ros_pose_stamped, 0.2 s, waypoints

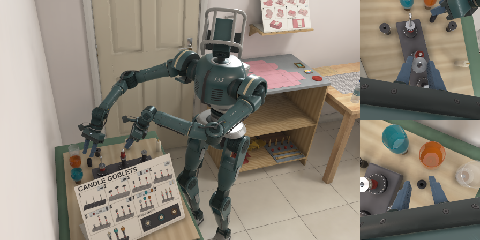R 654 -325 944, 49 6 -87, 14 -99 1, 38. L 550 -135 1049, 31 -40 -86, -78 -63 1, 30. Base. Camera 1420 933 2115, -63 -54 -56, -67 75 3
right_pose: {position: {x: 0.6544, y: -0.3253, z: 0.9445}, orientation: {x: -0.965, y: -0.067, z: -0.253, w: 0.015}}
right_gripper: {position: 0.0376}
left_pose: {position: {x: 0.5497, y: -0.1348, z: 1.0494}, orientation: {x: 0.871, y: -0.416, z: 0.236, w: 0.117}}
left_gripper: {position: 0.0298}
base: {forward: 0.0000, left: 0.0000, turn_left: 0.000}

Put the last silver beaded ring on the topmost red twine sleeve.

right_pose: {position: {x: 0.6544, y: -0.3253, z: 0.9446}, orientation: {x: -0.965, y: -0.067, z: -0.253, w: 0.014}}
left_pose: {position: {x: 0.5599, y: -0.1486, z: 1.0454}, orientation: {x: 0.871, y: -0.416, z: 0.236, w: 0.117}}
left_gripper: {position: 0.0207}
base: {forward: 0.0000, left: 0.0001, turn_left: 0.000}
